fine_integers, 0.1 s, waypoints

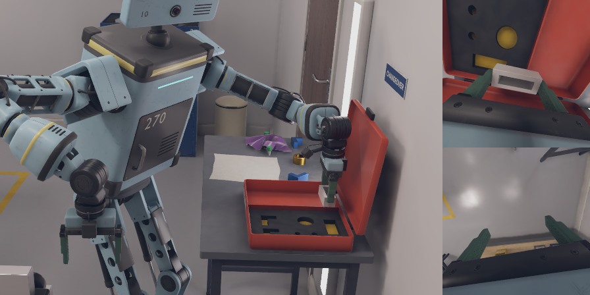R 275 -502 117, -1 -1 -100, 78 62 -1, 110. L 572 207 111, -1 0 -100, -57 82 1, 88. Base. Camera 1173 -1378 887, -50 79 -36, 84 54 4
27507,-50218,11739,-13620,-28271,141,11000,57214,20671,11066,9258,-29874,-14,8763,0,0,0

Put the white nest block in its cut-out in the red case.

27495,-50222,11745,-13534,-28343,133,11000,61001,16555,10567,9942,-29813,-14,7772,-22,-15,3
